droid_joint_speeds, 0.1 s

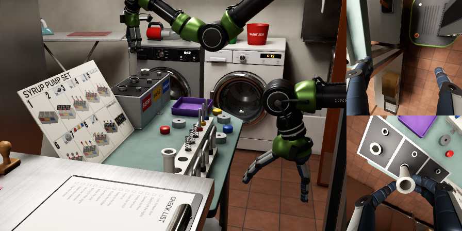R joints 8 42 81 -27 -91 -143, 706 -359 1077, 1 0 -100, -60 80 0, 28, tips 0 -22 144, 12 23 146, -12 24 146. L joints -4 -53 138 1 -110 3, 130 218 846, 25 0 -97, -97 3 -25, 126, tips 0 75 145, 12 -74 147, -12 -74 147. Torso joints 661. Base. Camera 181 1076 1340, 23 -91 -34, -97 -24 -1

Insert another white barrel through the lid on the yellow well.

[0.03, 0.05, -0.16, 0.07, -0.04, -0.01, 0.90, 0.000, 0.000, 0.000, 0.000, 0.000, 0.000, 0.000, 0.000, 0.000, 0.00, 0.00, 0.00, 0.00, 0.00, 0.00, 0.00, 0.000, 0.000, 0.000, 0.000, 0.000, 0.000, 0.000, 0.000, 0.000, 0.000, 0.000, 0.000, 0.00]
